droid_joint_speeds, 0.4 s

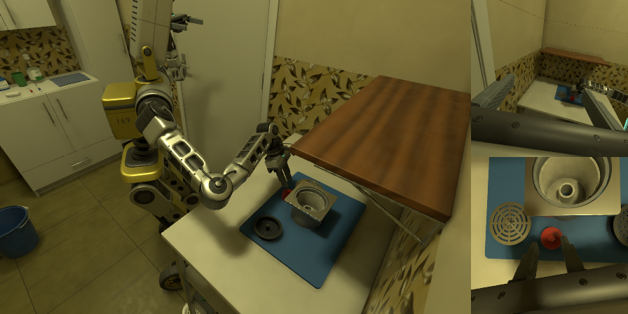R joints 47 55 -47 110 -138 100 82, 479 -344 914, 33 -32 -89, -70 -72 0, 36. L joints 48 61 46 123 -63 95 12, 250 309 1346, 71 -70 -7, -71 -70 -7, 110. Torso joints 403. Base. Camera 123 -913 1510, 21 77 -60, 97 -26 1

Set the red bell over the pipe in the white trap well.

[-0.12, -0.01, -0.05, -0.15, -0.10, -0.23, -0.03, 0.68, 0.00, 0.00, 0.00, 0.00, 0.00, 0.00, 0.00, 0.00, 0.000, 0.000, 0.000, 0.000]
